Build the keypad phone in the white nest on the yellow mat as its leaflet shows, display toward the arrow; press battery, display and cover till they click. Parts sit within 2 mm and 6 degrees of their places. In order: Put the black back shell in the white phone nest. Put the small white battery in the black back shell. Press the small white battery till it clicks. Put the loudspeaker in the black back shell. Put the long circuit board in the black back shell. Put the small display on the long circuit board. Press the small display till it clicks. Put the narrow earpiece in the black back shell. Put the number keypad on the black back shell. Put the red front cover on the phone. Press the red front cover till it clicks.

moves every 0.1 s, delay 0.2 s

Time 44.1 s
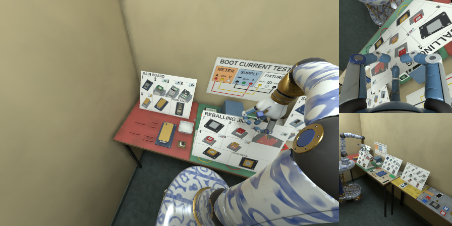C550 R590608326490599493488506599024t500480632i518510632m483510632e552534264

R462502552502475507500
R461502553502475508500
R461501552503475508500
R462503552503476508500
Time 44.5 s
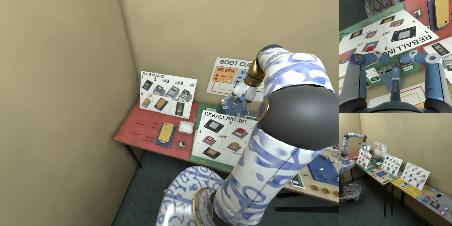C550 R574608348484598488452502587024t500480633i518510632m483510632e550539282

R463509551503476508500
R466519548504478508500
R471534539504482507500e496527537
R477548530503486506500
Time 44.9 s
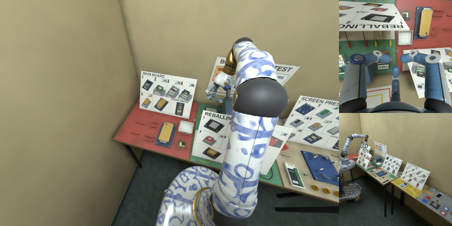C550 R560610367479597485427495569024t500480633i518510632m483510632e550546296

R483557522503490504500
R489562516502493503500
R493565510502495502500
R495564507502497502500
